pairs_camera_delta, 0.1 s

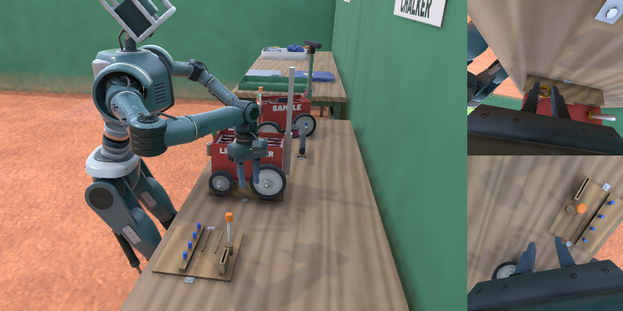R 45 75 1168, 6 94 32, -87 21 -45, 38. L 13 -21 1730, -13 92 -38, 98 7 -17, 22. Base. Camera 1459, 0 -92 -38

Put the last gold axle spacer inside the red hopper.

L: position x=-3 y=+1 z=-6 rotation rx=+0.4 ry=+0.1 rz=-0.3 grip=-22
